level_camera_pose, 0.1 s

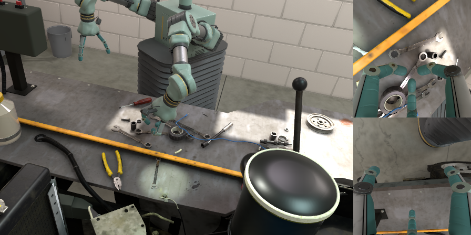R -348 676 1377, 0 100 0, 65 0 -76, 142, tips 0 -82 147, 71 41 147, -71 41 147. L -28 739 918, -39 91 16, -86 -42 31, 25, tips 0 21 132, 17 -11 132, -17 -11 132. Camera 796, 5 60 80, 100 -9 0
R413669594500600500565500424142t500500500i500500500m500500500 L493685479461591516414458531025t500500500i500500500m500500500

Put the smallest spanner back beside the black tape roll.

L494684474459591506409459511023t500499500
